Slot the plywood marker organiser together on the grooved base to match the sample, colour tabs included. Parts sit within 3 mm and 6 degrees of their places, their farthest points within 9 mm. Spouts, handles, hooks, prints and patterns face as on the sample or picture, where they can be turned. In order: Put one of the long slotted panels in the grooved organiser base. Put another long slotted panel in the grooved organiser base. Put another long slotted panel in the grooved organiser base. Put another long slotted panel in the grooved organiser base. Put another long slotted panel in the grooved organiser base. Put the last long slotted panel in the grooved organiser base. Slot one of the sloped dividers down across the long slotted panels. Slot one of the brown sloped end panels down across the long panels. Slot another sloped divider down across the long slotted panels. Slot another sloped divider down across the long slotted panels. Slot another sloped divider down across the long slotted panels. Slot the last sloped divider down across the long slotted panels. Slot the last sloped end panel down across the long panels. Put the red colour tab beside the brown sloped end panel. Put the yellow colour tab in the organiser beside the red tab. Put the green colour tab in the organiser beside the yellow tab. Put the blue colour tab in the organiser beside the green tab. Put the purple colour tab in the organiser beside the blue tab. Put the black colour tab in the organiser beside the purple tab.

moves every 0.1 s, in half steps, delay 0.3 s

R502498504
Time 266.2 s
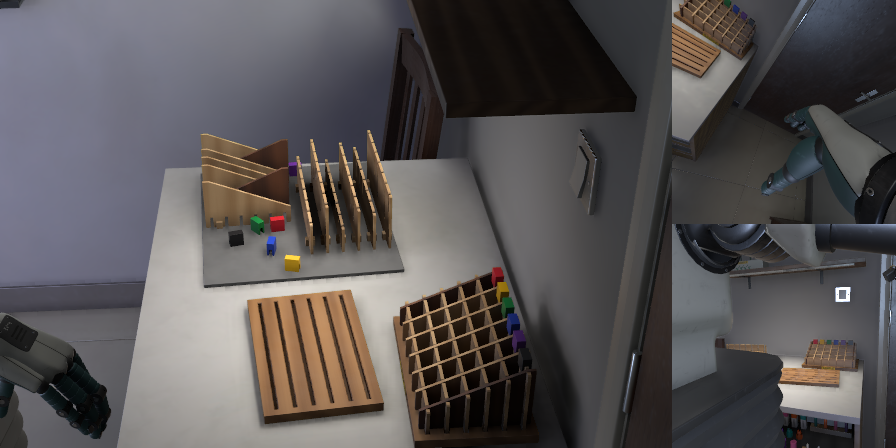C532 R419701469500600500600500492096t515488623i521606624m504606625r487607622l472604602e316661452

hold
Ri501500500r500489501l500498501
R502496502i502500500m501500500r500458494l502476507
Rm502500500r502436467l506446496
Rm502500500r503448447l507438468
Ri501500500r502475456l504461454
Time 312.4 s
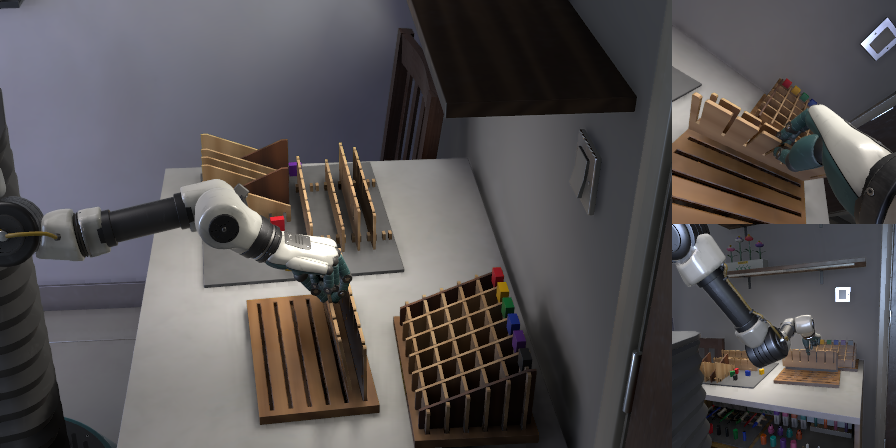C532 R495736576525597505596474509000t517539624i525553626m507554625r490543556l478542551e380701569

R498484500498498510500
R498486500498498510500
R498490502
hold
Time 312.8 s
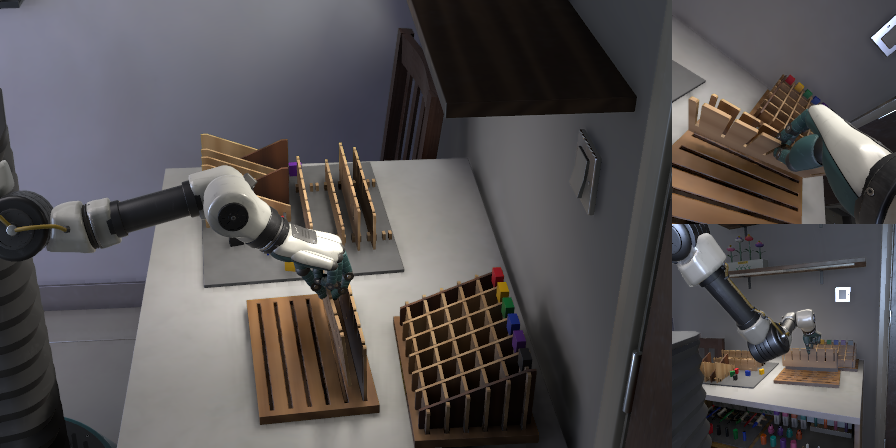C532 R495734576517598505598483509000t516538624i525552626m507554625r490543556l478542551e384699569

hold
hold
hold
hold
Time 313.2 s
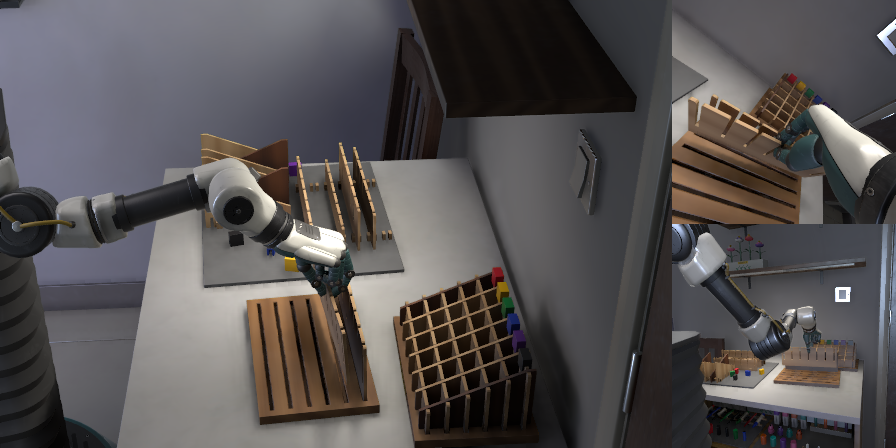C532 R495733576514599504598485510000t516538624i525552626m507554625r490543556l478542551e385698570

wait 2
R496508500498504504500
R496520498496508510500
R496528498496510510500
R498526498496508506500
R496518500498504504500
hold
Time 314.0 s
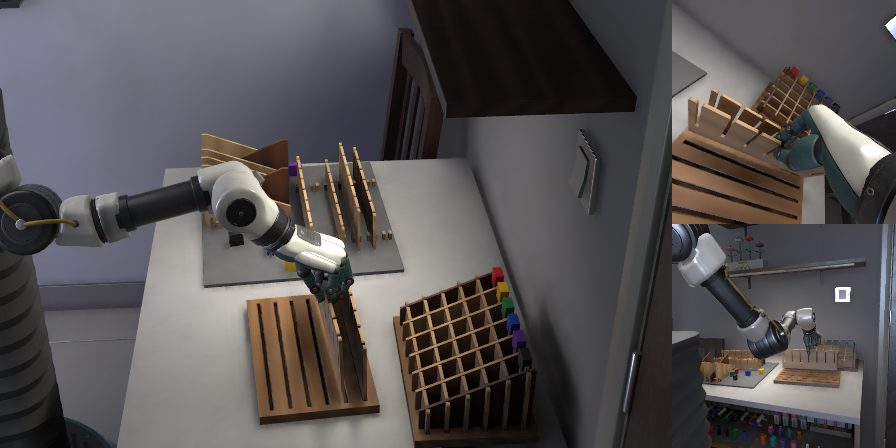C532 R495738575509600502599491506000t516538624i525552626m507554625r490543556l478542551e386698573

hold
R498498500
R498500500
R498502502
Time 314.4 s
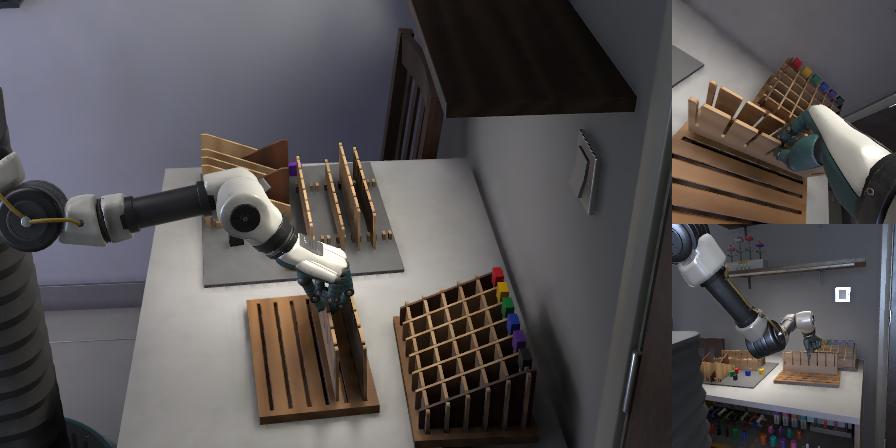C532 R494741575507600501600493504000t516538624i525552626m507554625r490543556l478542551e387698574

R498502502t501518493
hold
hold
Rt500514495i498494498m499494497
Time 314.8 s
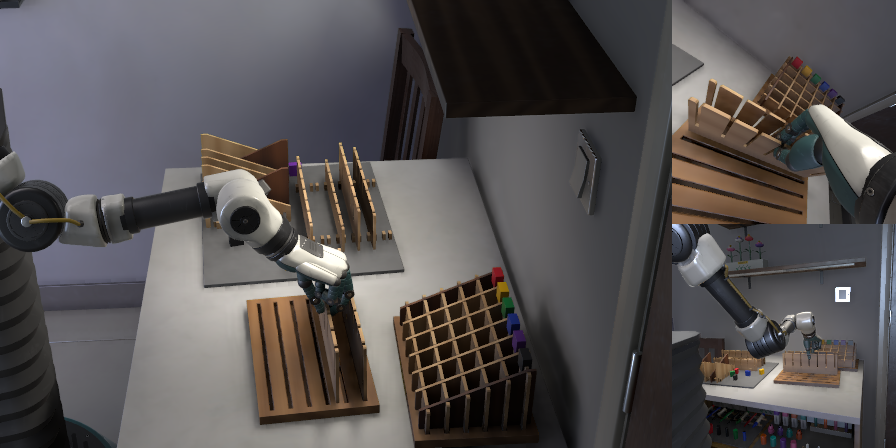C532 R495741575507600501600493504000t516538624i525552626m507554625r490543556l478542551e387698574

Rt500505499i499498500m500498499
Rt500499500i500501500m500501500
Rt500497500i500503500m500503500
Rt500495500i500505501m500505500
Rt499492499i500512500m500508499r500498503l500498504
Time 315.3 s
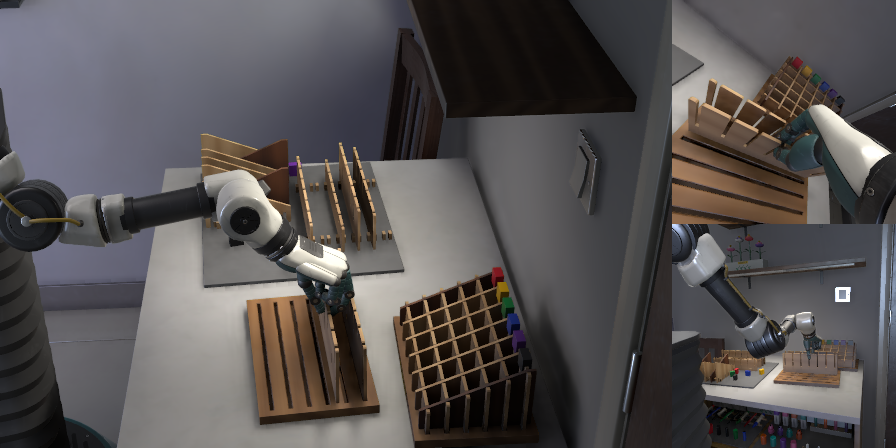C532 R495742575507600501600493504002t516537625i525553626m507555626r490543556l478542551e387698574

Rt499495500i499509499m500506500r500499503l500499503
Rt499499500i499505498m499503500r500498506l501498506
hold
Ri499499500l500500503
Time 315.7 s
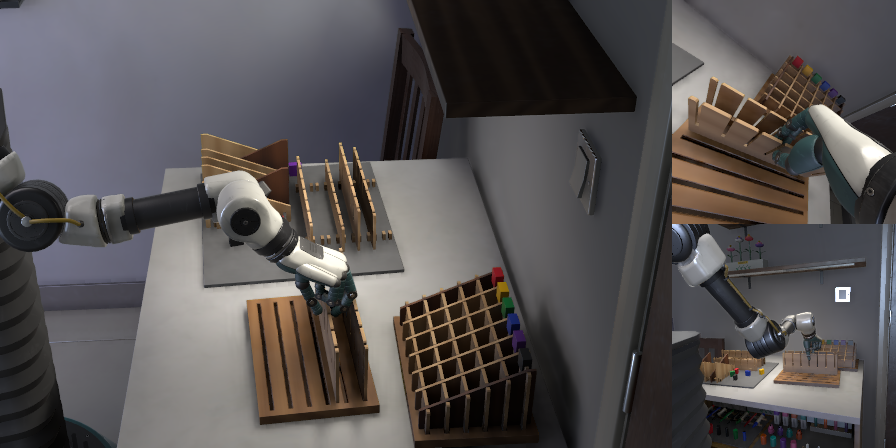C532 R495742575507600501600493504017t516530624i525562626m507562625r490542558l478540554e387699574

Rr500500502l500500502
R498490504498496502500r500500502l500500502
R496484506498494502500r500500502
R496482508498492502500r500500502
R496484506498492502500
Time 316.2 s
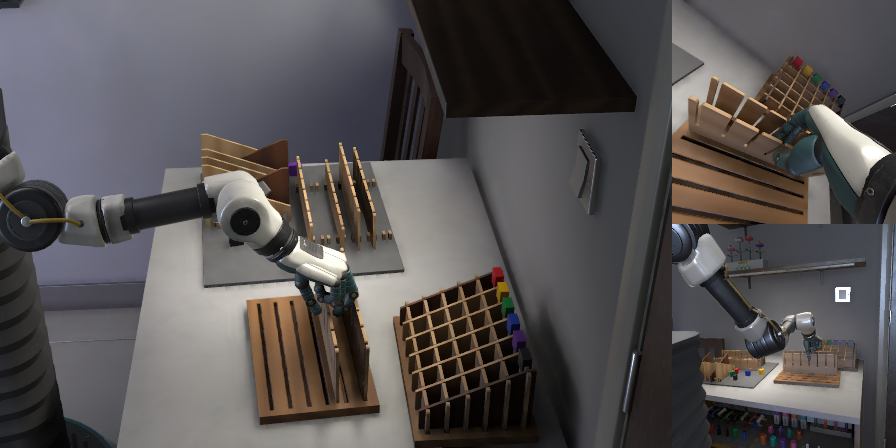C532 R495742575507600501600493504016t515531625i523562626m506562625r490541563l478539558e387698574

Rr500499501
hold
hold
hold
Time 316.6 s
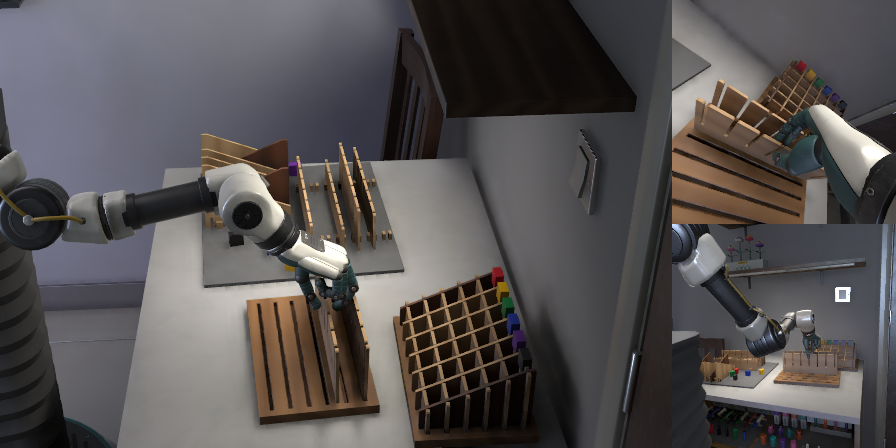C532 R494739576505600500599495510016t515532625i523562626m506562625r490541565l478539559e388698574

Rt500505500i500494500m500495500
hold
Rt500505500i500494500m500495500
Rt500505500i500494500m500495500
Rt500505500i500494500m500495500
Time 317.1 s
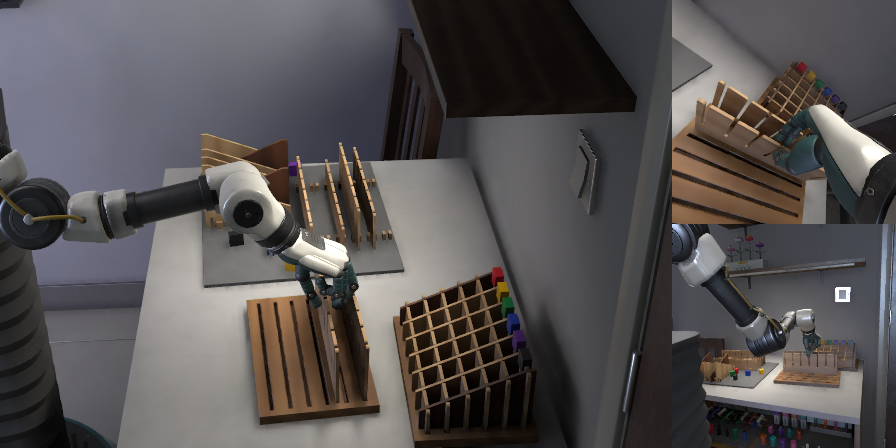C532 R494739576505600500599495510009t515535625i524558626m506559625r490540566l478539559e388698574

Rt500505500m500495500
Rt500505498i499497498m500499499
Rt501511495i499495497m500496497r500501498l501500499
Rt502518493i498492496m499494496r500500497l501500497
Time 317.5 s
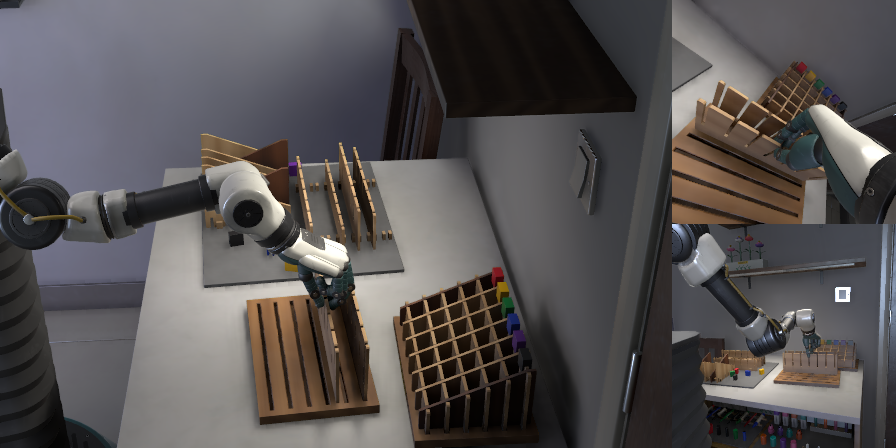C532 R494739576505600500599495510002t515537625i524553627m506554626r490540566l478539559e388698574

Rt502518493i498491496m499492496
R496494502r500500497
Rr500500497l501500498
Rl501501498
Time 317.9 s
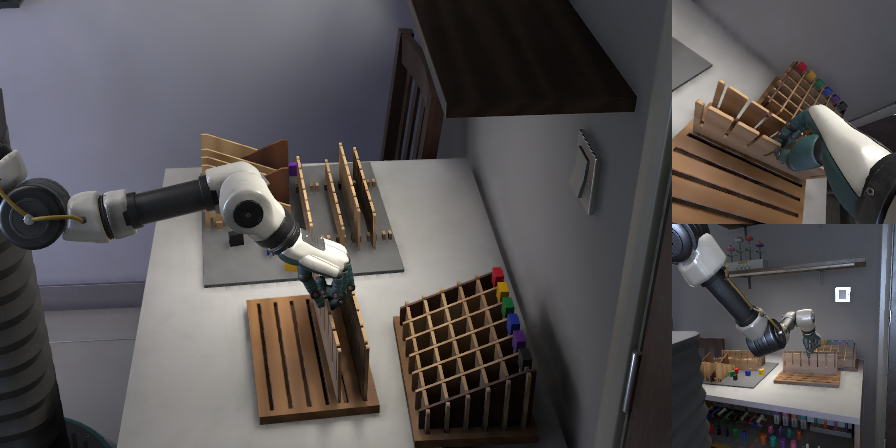C532 R494739576505600500599495510000t515539624i524553625m506555625r490540563l479539557e388698574

R498486500r500500497l500501498
R498480500l500500498
R500480500504500494500
R498488500506500490500r500501498l500501498
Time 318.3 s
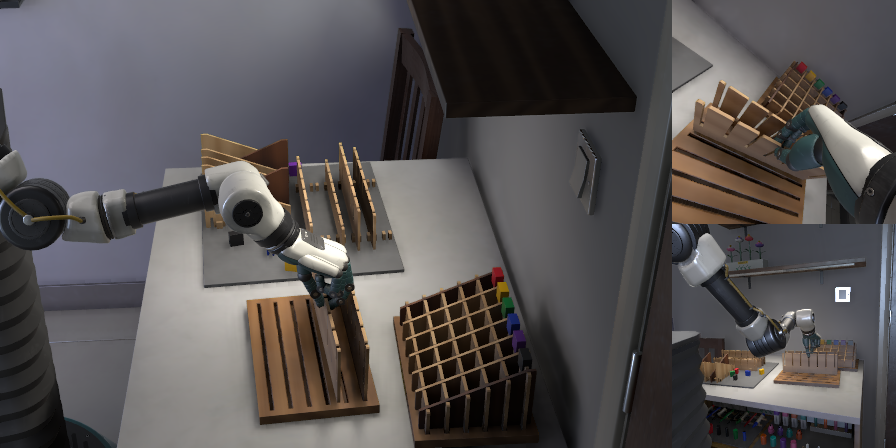C532 R494739576505600500599495510000t515539624i524553625m506554625r490540560l479540555e388698574

R498494498505500488500
R500496500506500490500
R500496500r499501499l500501499
hold
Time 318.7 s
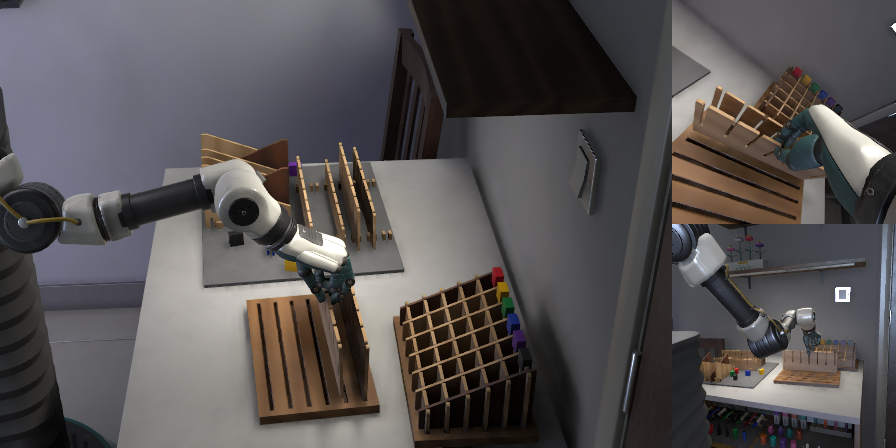C532 R495737576511599503599489510000t515539624i524553625m506554625r490541558l479541552e386698571

hold
Rr500501499l500500499
hold
hold
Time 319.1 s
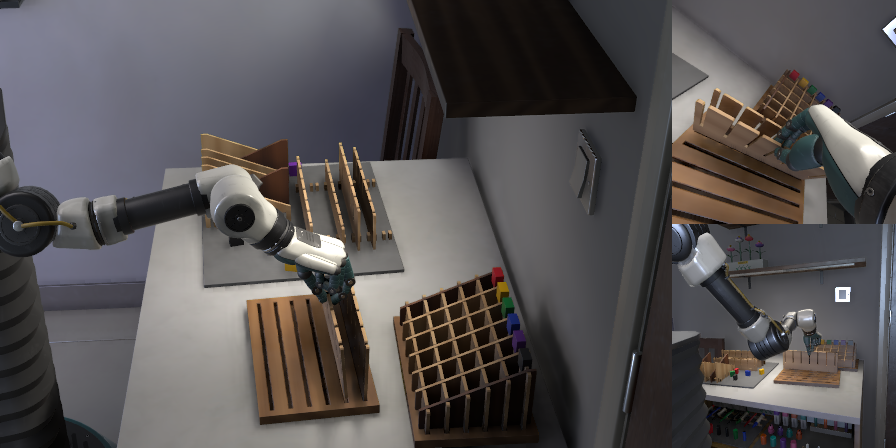C532 R495737576513599505599486509000t515539624i524553625m506554625r490542557l478542552e385699571

hold
R496500502500502496500
R496506502498504492500
R496508502
R496504502
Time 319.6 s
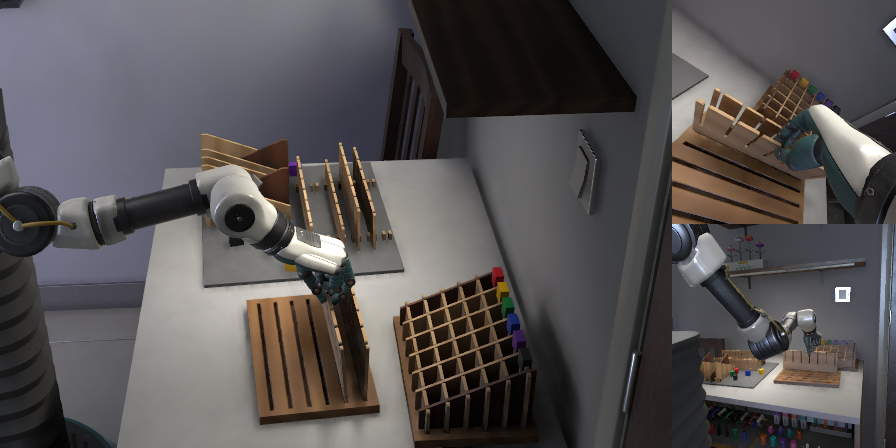C532 R495737575513599505599486509000t515539624i524553625m506554625r490542556l478542551e385699571

R498502502
R498502502
hold
hold
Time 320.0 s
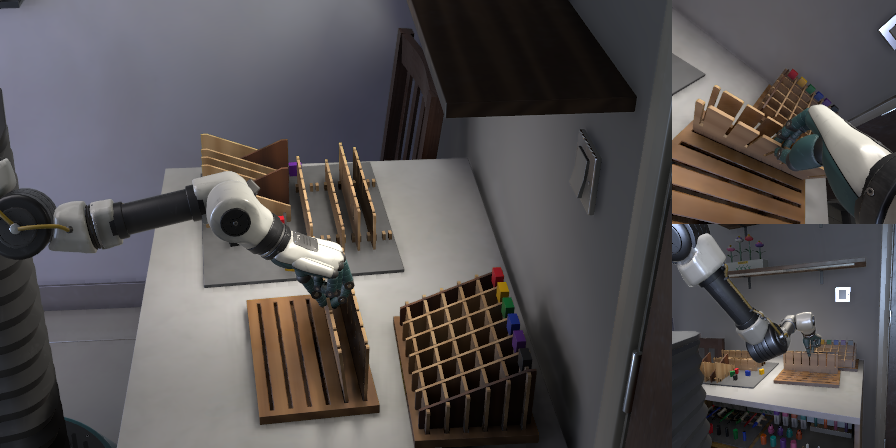C532 R495739575517599503598483508000t515539624i524553625m506554625r490542556l478542551e383700571

hold
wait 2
R500504496504500494500t503523490i497488495m500489494r500501500
R500510492507500486500t503524490
R498512492507502484500t503524489i497487495m499488494
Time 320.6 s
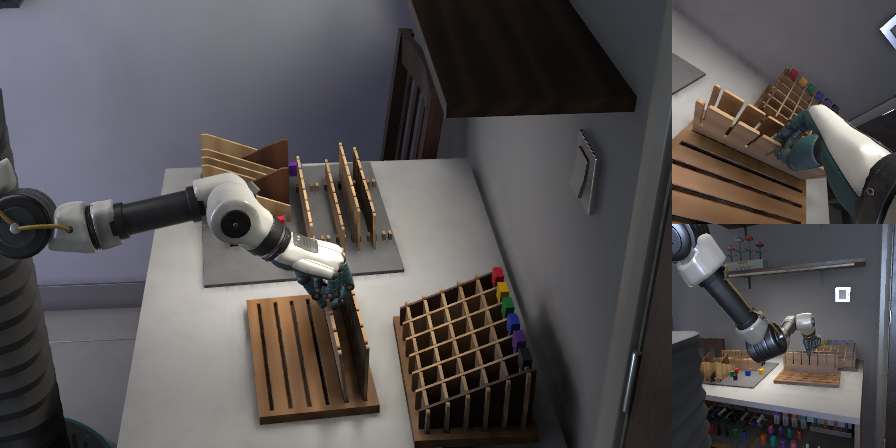C532 R495739576517599503598483508000t515539624i524553625m506554625r490542556l478542551e383700571

R494514496503502486500
R496516500501500486500
R496520504499500484500
R494522506495502482500t503522490i495486494m499487493
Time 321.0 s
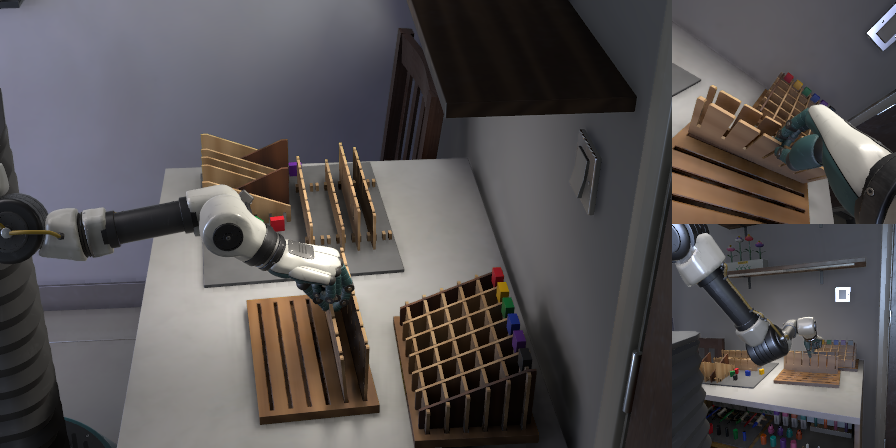C532 R496740574527596508596472506000t515540624i525553626m506555625r490543556l478542551e380702569

R492524506495502484500
R494524506496500490500
R498522504496500496500
Rt504521491i496484493m501485492
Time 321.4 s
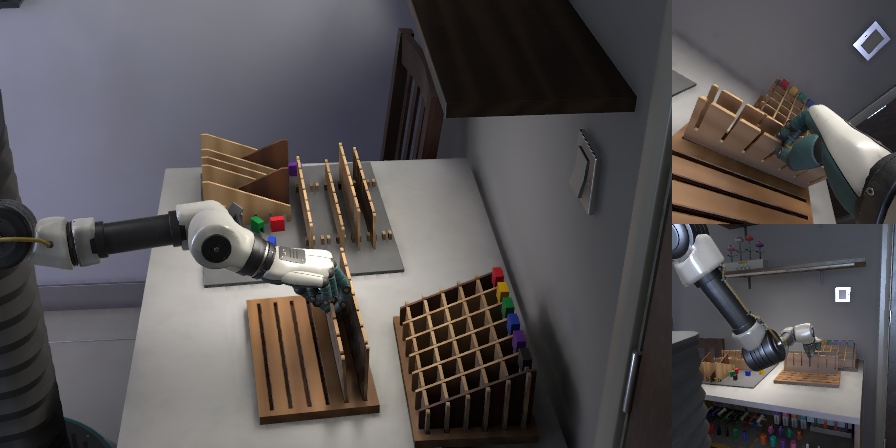C532 R495742576539592506592461507000t515541623i524554626m504556626r490543556l478542551e375705570

R498516500
hold
hold
hold
hold
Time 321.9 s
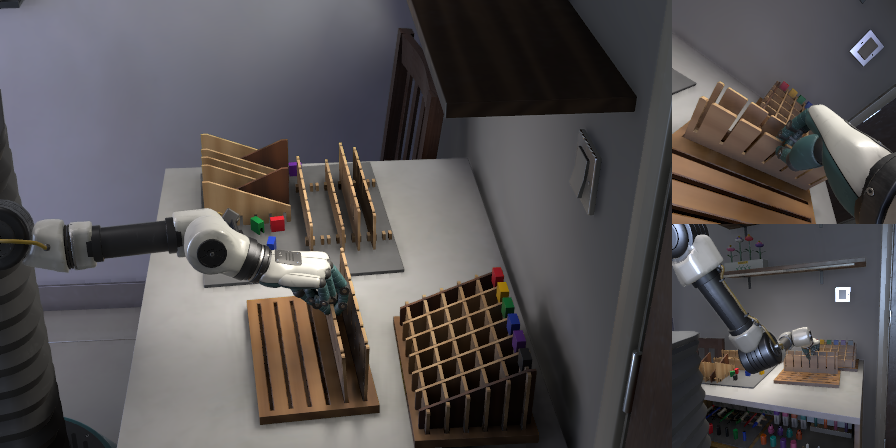C532 R496743576541591504591458508000t514542623i523554626m504556626r490543556l478542551e374705571

hold
R496506498t502510496i499492497m501492496
R496496498t500501500i500499500m500499500
R496494498t500498500i500502500m500502500
R496494500t500496500i500504500m499504500
R496494500t500493500i500510500m500506499r500499502l500499501
R496488502t500492500i500510499m501506499r500500504l501497503
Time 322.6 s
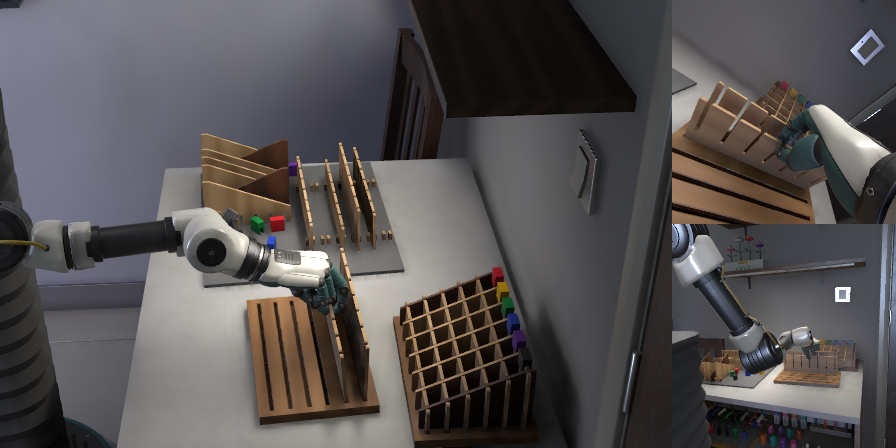C532 R495742576540591504591460507002t514540624i523556627m504557626r490543556l478542551e374705570

R496466504500500500500t500495501i500504499m502503500r500499504l501498505
R499446512500500504500i500499499m502500500r500498506
R498444542499500512500r500498505l500500502
R497452576497500518500r500499504l500501503
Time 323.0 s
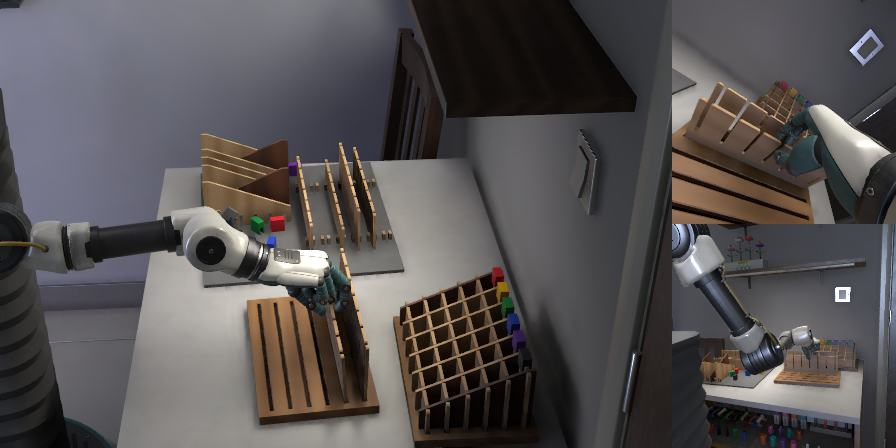C532 R495740576540591504591460507017t514532624i523565626m505563625r490542559l479539554e373705569

R496468600497498524500
R495482608497498528500r500500502l500500503
R495490610495498530500
R496492604495498528500
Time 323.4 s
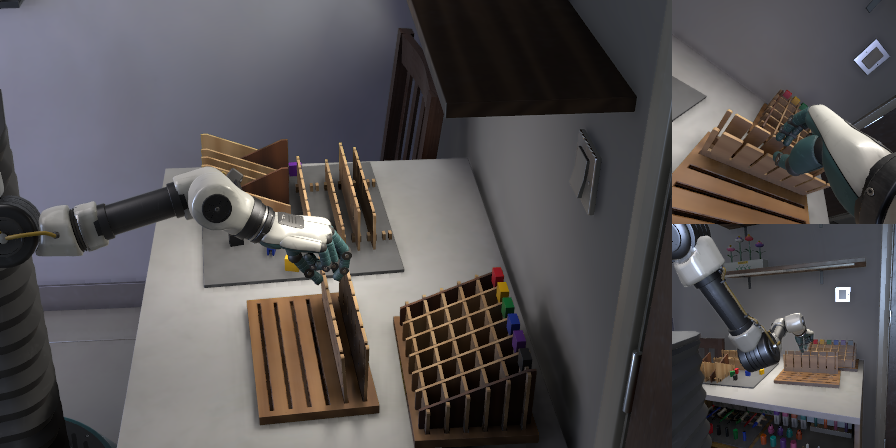C532 R494731589529596503595471508016t514532624i523563625m506562625r490541565l478540557e378705579

R496492588497500522500
R495492566499500516500l501500501
R496494536498500510500
hold
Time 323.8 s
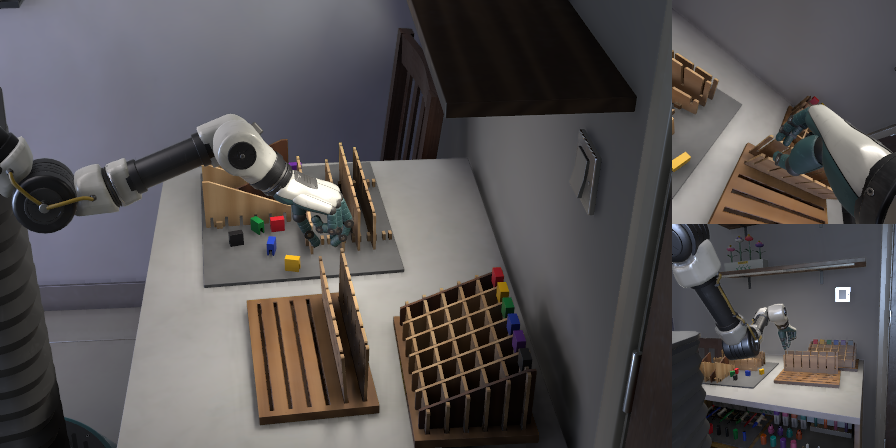C532 R493730610510600501599490509016t514532624i523562625m506562625r490540566l478539559e387701599

R498498500500500500500
R498496500
hold
B503506500
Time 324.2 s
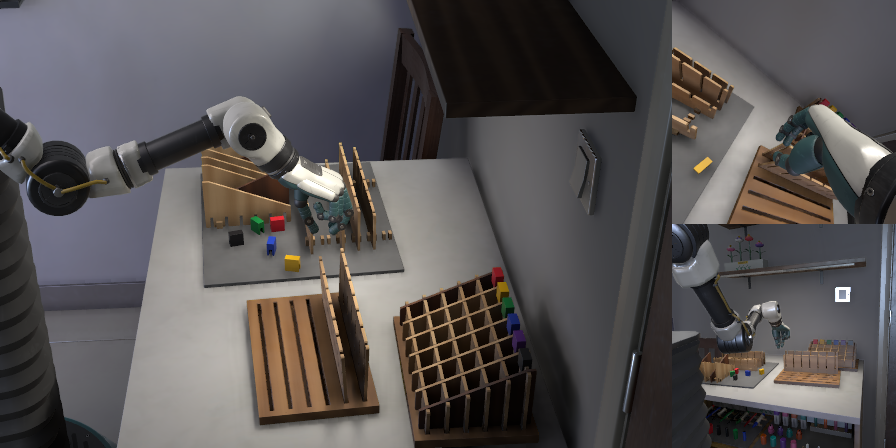C532 R493730615505600500599495509016t514532624i523562625m506562625r490540566l479539560e389699603

B508516500
B514527500
B519537500
B524546500
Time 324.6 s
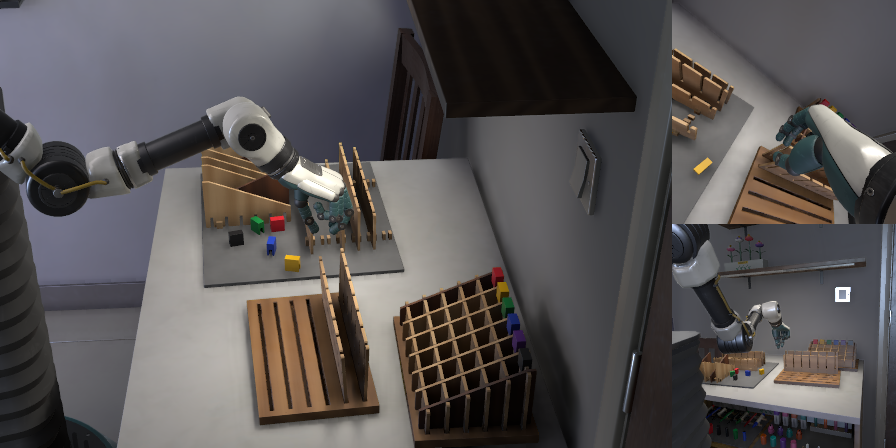C532 R493730617505600501599495509016t514532624i523562625m506562625r490540566l479539560e389699606

B528553499
B530557499
B530557500
B530558500
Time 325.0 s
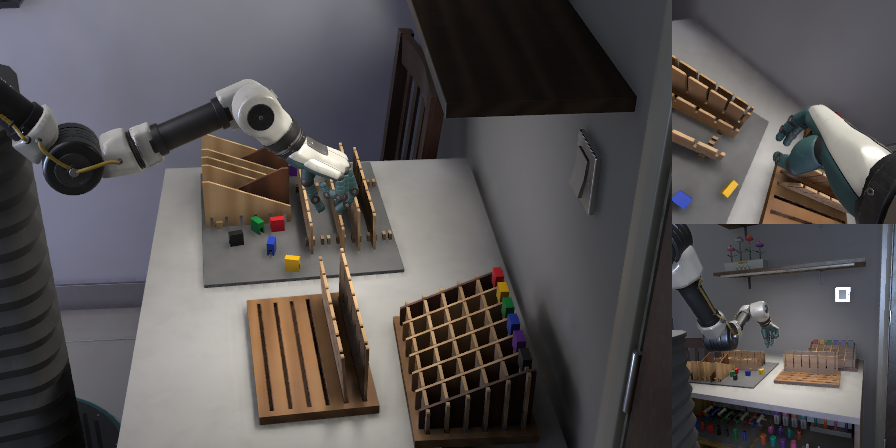C532 R496729639505600500599495509016t514532624i523562625m506562625r490540566l479539560e392699627

B528555500
B526550499
B522542500
B517533500
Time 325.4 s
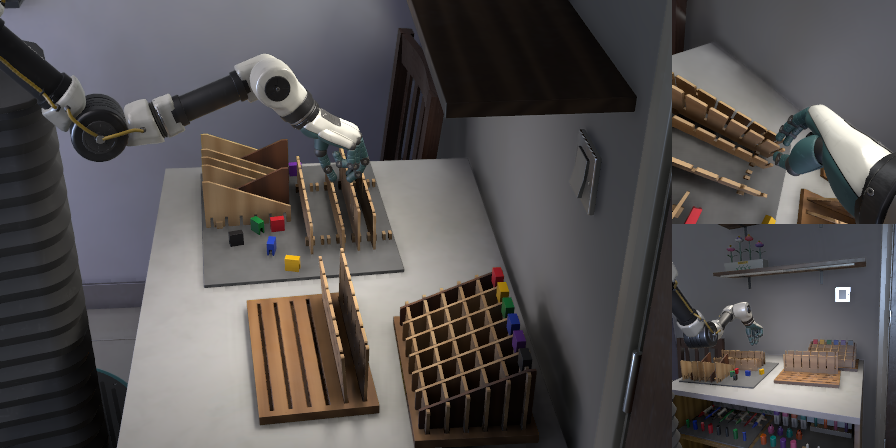C532 R501730665505600500599495509016t514532624i523562625m506562625r490540566l479539560e397699653

B512523500
B506512500
hold
hold
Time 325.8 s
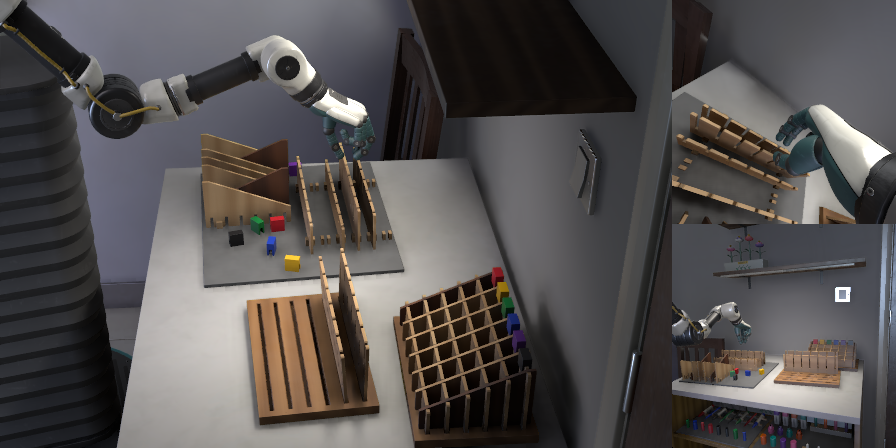C532 R503730682505600500599495509016t514532624i523562625m506562625r490540566l479539560e399700669

hold
hold
hold
hold
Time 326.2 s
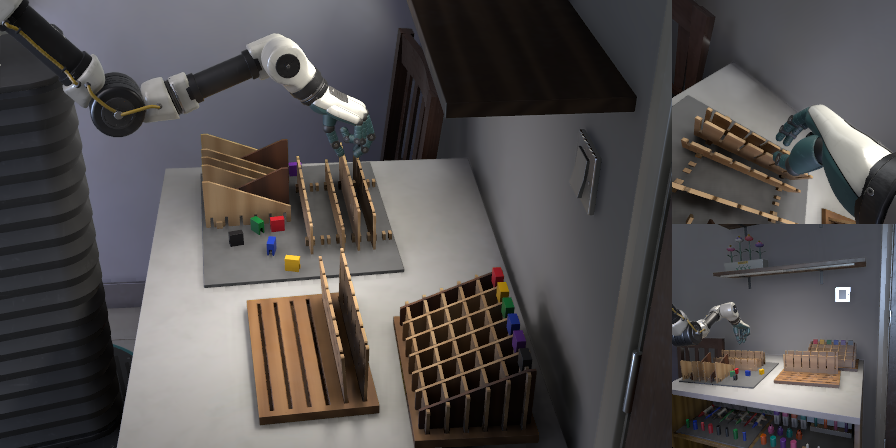C532 R503730682505600500599495509016t514532624i523562625m506562625r490540566l479539560e399699670

hold
hold
hold
hold
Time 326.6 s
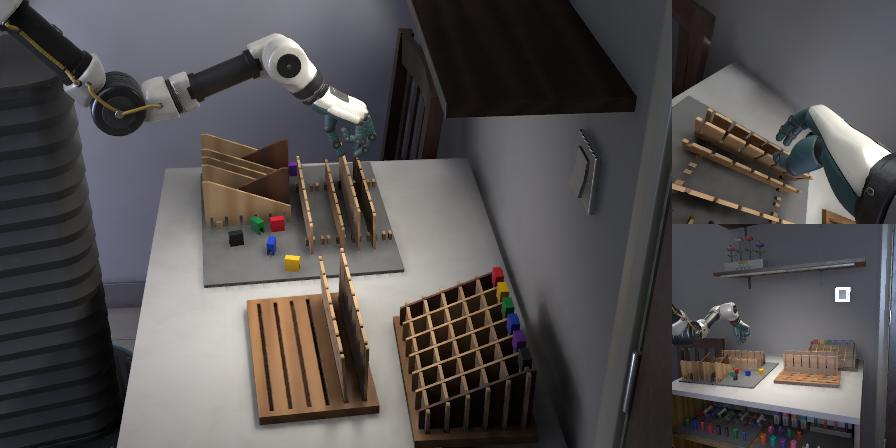C532 R504730683505600500599495509016t514532624i523562625m506562625r490540566l479539560e399699671

R498508502
R500520504
R500524504
R498522504500500500500
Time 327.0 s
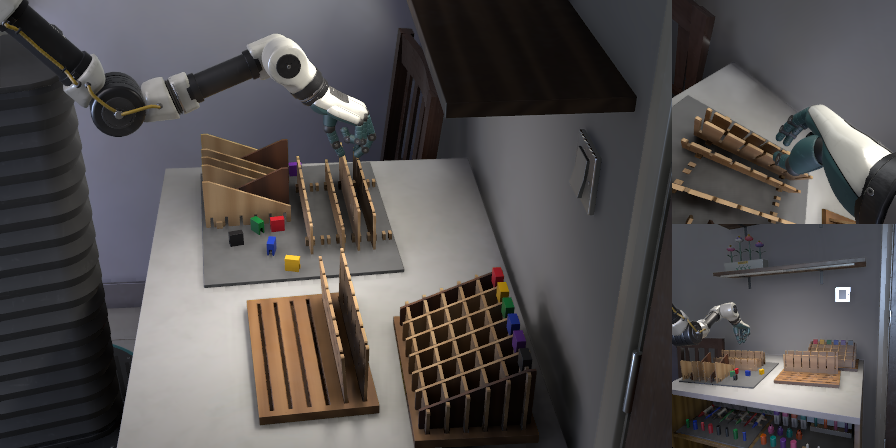C532 R504730682505600500599495509016t514532624i523562625m506562625r490540566l479539560e399699670

R498512502
hold
hold
hold
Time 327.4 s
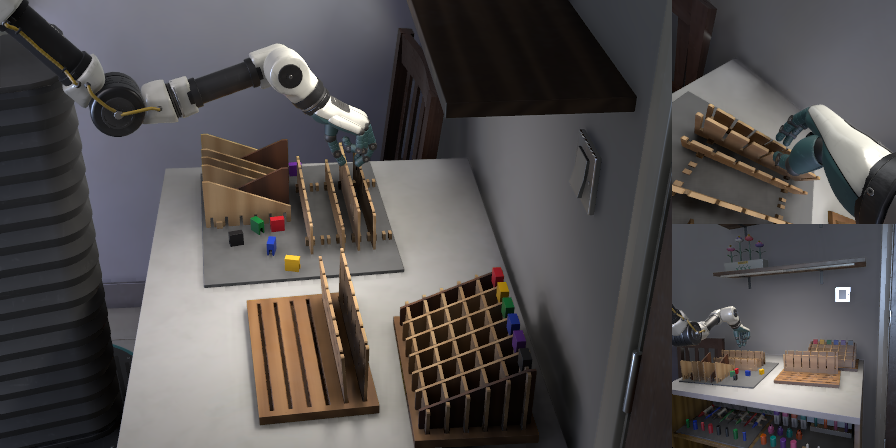C532 R504736683505600500599495509016t514532624i523562625m506562625r490540566l479539560e399700671

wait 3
R496514500
R496532500
R496536502
R498526502
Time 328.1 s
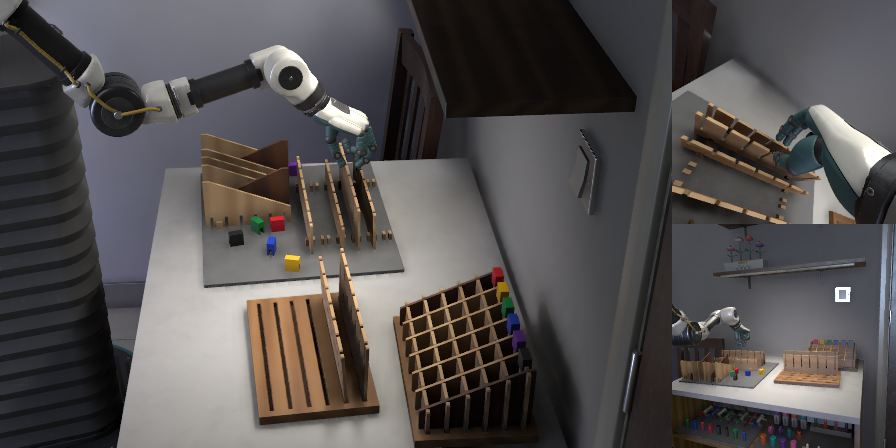C532 R504737683505600500599495509016t514532624i523562625m506562625r490540566l479539560e399700671

R496514502
hold
hold
R498496500
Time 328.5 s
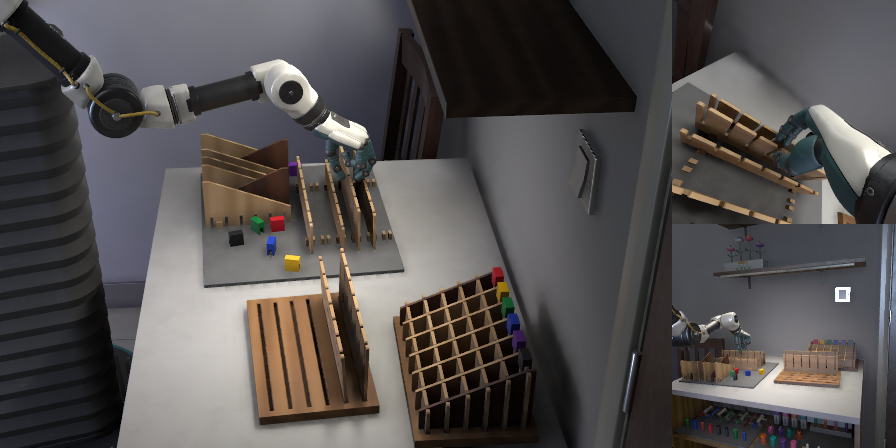C532 R504743683505600500599495509016t514532624i523562625m506562625r490540566l479539560e398700671

Rt501505500i500496500m500495500
hold
R498498500t500505500i500496500m500495500
Rt500505500i500495500m500495500
R498498502t500504500m500495500
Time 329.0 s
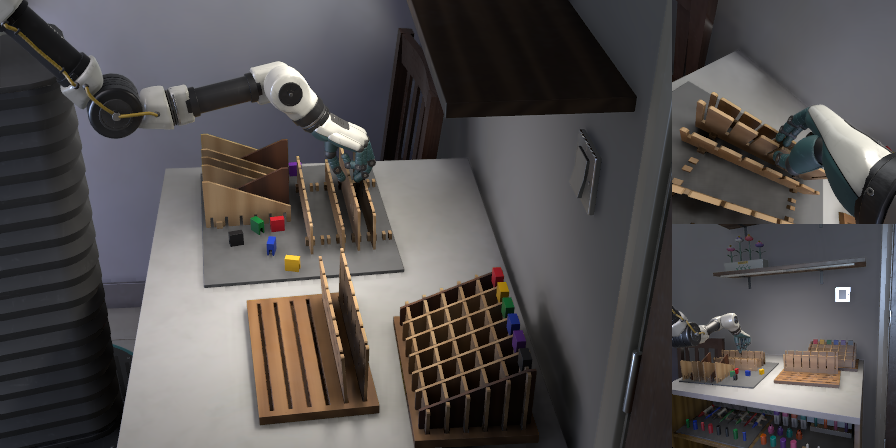C532 R504743683505600500599495509009t515535624i523560625m506559626r490540566l479539560e398700671

R498500502t500505500i500495500m500494500
Rt500500499i500495500m500500499
Rt500504499i500499500m500498499
R496500500t501511496i499498498m500495497r500500499l500500499
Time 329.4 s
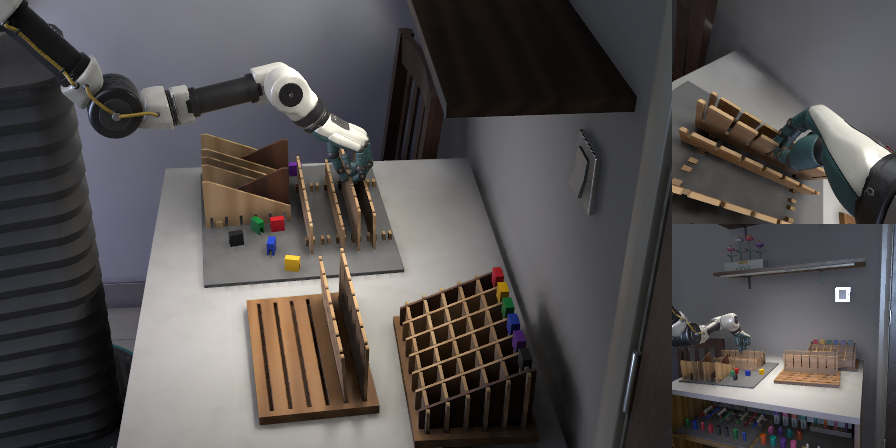C532 R504744683505600500599495509002t515538625i523555625m506555626r490540566l479539560e398700671

Rt502517494i499495497m499492496r500500497l500500497
R498494500t502519493i498492497m499490496
R498486502m499490495r500500497
R498474502i498492497r500500497l501500498
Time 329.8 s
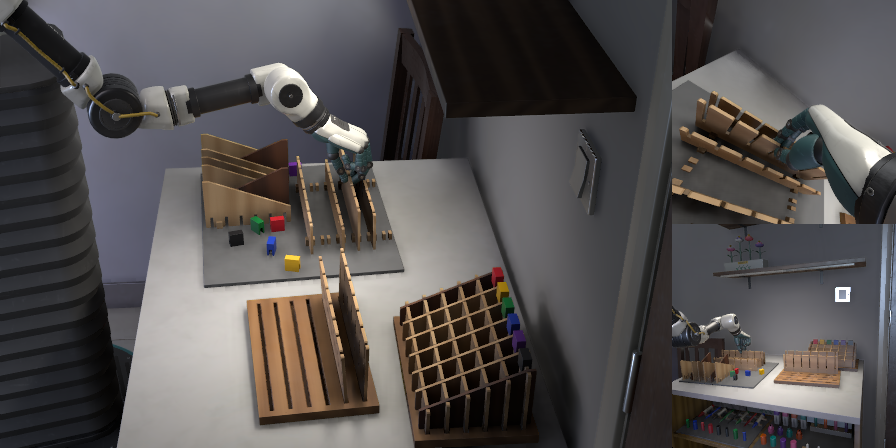C532 R504744683505600500599495509000t515539624i523555625m506555626r490540565l479539559e398700671

R498462502l501501498
R498454500r500500497l501501498
R498452500r500500497l500500498
R498456502
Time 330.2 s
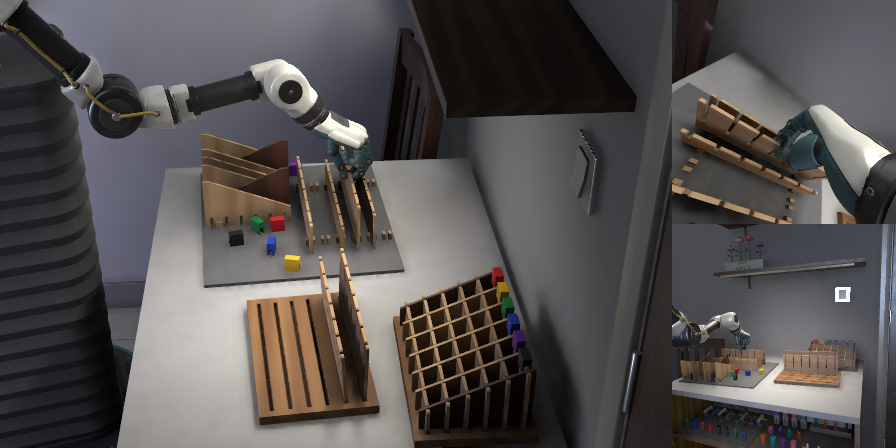C532 R504740683505600500599495509000t515540624i523554625m506554626r490540561l479540556e398700671

R498470502r500501497l500500498
hold
hold
Rr499501499l500501499
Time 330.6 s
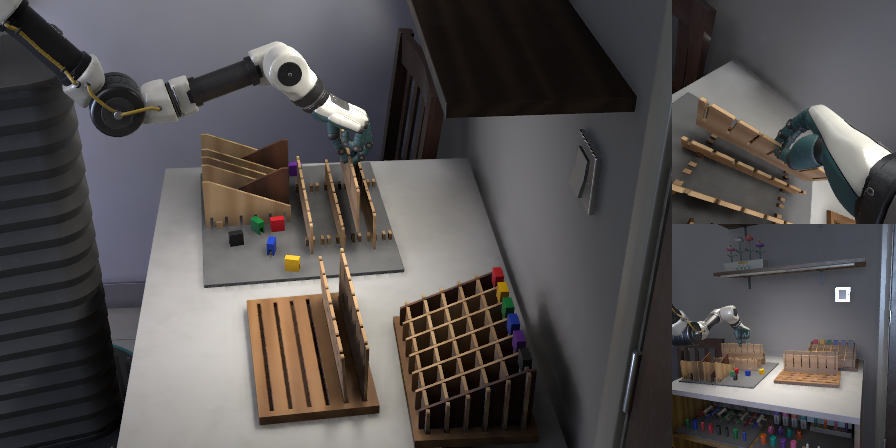C532 R504733683505600500599495509000t515540624i523554625m506554626r491540559l479540553e399699671

hold
hold
Rr500501499l500501499
R496498502
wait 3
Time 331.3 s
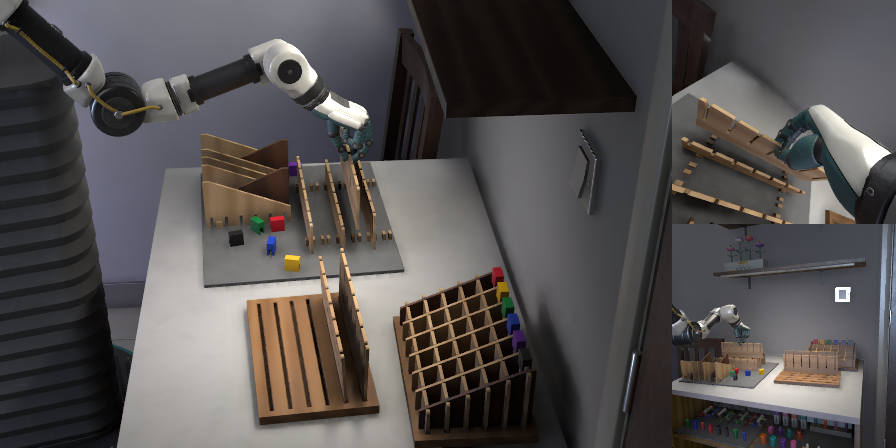C532 R504733683505600500599495509000t515540624i523554625m506554626r490542556l478542551e399699671

R500476496500498500500
R502452490500494498500
R507432480502488496500
R511424468502482496500
R516428455504476494500
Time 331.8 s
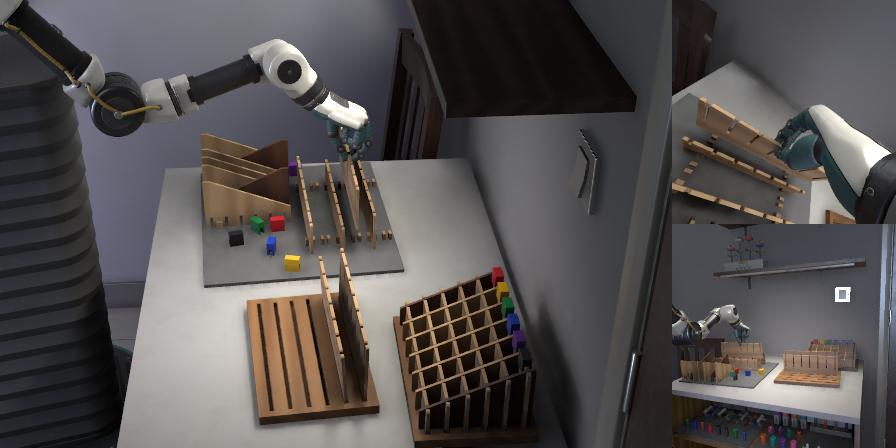C532 R504730682505600500599495510000t515540624i523554625m506554626r490542556l478542551e400699670

R518442449504470494500
R518452447504470494500
R518454449506472492500
R514462457506476494500
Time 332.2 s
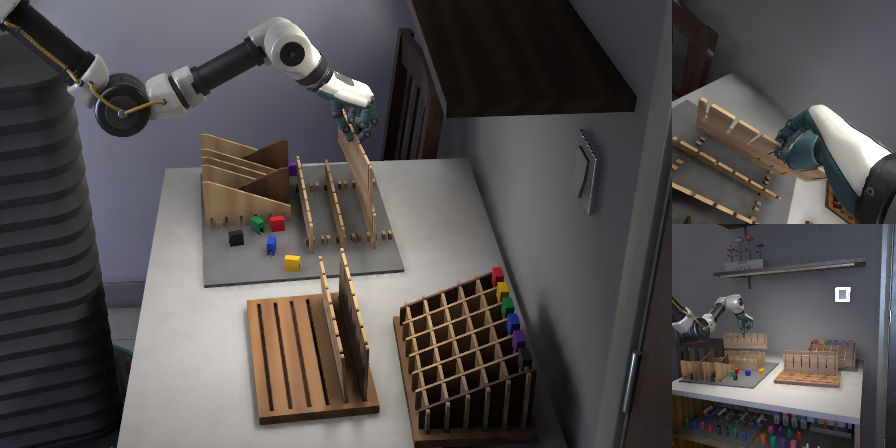C532 R507717675509600503597491524000t515540624i523554625m506554626r490542556l478542551e405695658

R511470470504482496500
R503480486502490498500t501517494r500501500
hold
hold
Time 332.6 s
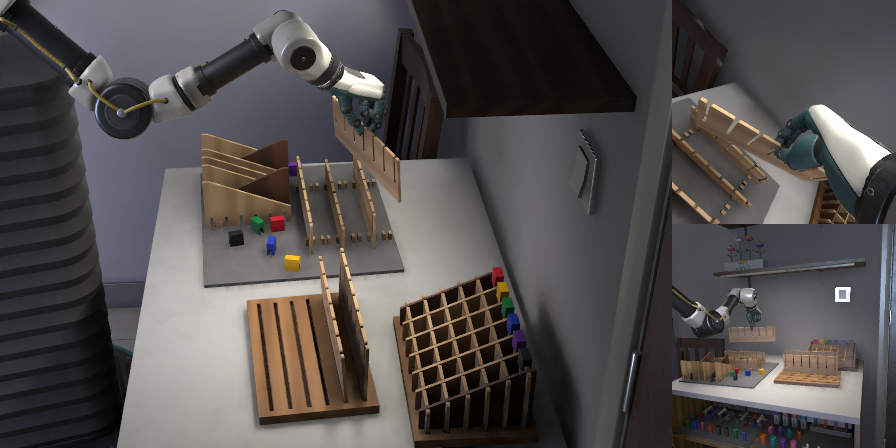C532 R511709665512599508590486542000t515540624i523554625m506554626r490542556l478542551e409689647

hold
B500499499
R498496500 B499494491
B498485475
